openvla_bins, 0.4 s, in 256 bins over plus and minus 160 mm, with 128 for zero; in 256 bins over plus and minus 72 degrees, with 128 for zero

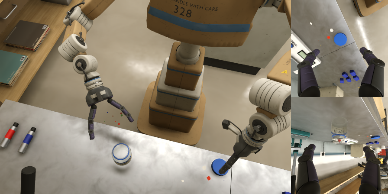R -120 106 748, 37 93 9, 90 -38 23, 126, tips 0 -74 146, 0 74 146. L 287 199 703, -6 59 80, 67 -57 47, 110, tips 0 64 146, 0 -63 147. Camera 1731, 1 -50 -87

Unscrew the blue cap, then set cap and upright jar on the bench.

128 127 127 128 128 128 255 128 128 128 128 128 128 128 128 128 128 128 128 223 128 128 128 128 128 128
